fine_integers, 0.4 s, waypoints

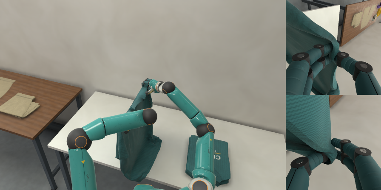R 721 -189 518, 86 29 -43, 29 41 86, 0, tips 0 -8 146, 12 4 148, -12 4 147. L 433 24 515, 66 39 -65, 41 54 73, 0, tips 0 4 147, 12 -7 147, -12 -5 148. Base. Camera -402 175 1319, 77 -24 -60, -28 -96 2
72129,-18921,51842,9816,19296,9838,0,0,-818,14637,1151,381,14817,-1152,351,14668,43322,2354,51526,9292,22832,9037,0,0,407,14656,1152,-663,14721,-1152,-549,14833,0,0,0

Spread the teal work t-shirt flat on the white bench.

73973,-16860,48974,9798,19463,9438,0,0,944,13763,1152,-1216,14028,-1151,-813,14122,45205,4642,48685,9172,23917,8535,0,0,-1371,13715,1151,738,14076,-1151,1022,14090,48,-48,0
